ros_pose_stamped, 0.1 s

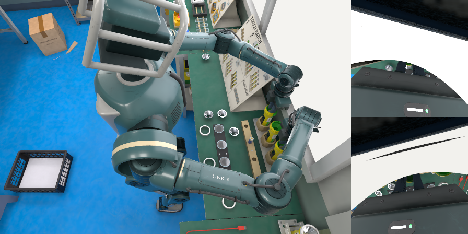R 537 -93 167, 0 0 -100, 0 -100 0, 18. L 539 77 166, -1 0 -100, 0 -100 0, 16. Base. Camera 147 -432 1007, -3 52 -86, 100 -5 -7
right_pose: {position: {x: 0.5374, y: -0.0926, z: 0.1669}, orientation: {x: -1.000, y: -0.002, z: 0.001, w: 0.000}}
right_gripper: {position: 0.0180}
left_pose: {position: {x: 0.5387, y: 0.0771, z: 0.1665}, orientation: {x: 1.000, y: 0.000, z: -0.003, w: 0.000}}
left_gripper: {position: 0.0162}
base: {forward: 0.0000, left: 0.0000, turn_left: 0.000}

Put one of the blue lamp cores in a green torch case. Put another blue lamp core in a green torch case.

right_pose: {position: {x: 0.5374, y: -0.0926, z: 0.1698}, orientation: {x: -1.000, y: -0.002, z: 0.001, w: 0.000}}
right_gripper: {position: 0.0190}
left_pose: {position: {x: 0.5387, y: 0.0771, z: 0.1695}, orientation: {x: 1.000, y: 0.000, z: -0.004, w: 0.001}}
base: {forward: 0.0002, left: -0.0001, turn_left: 0.000}
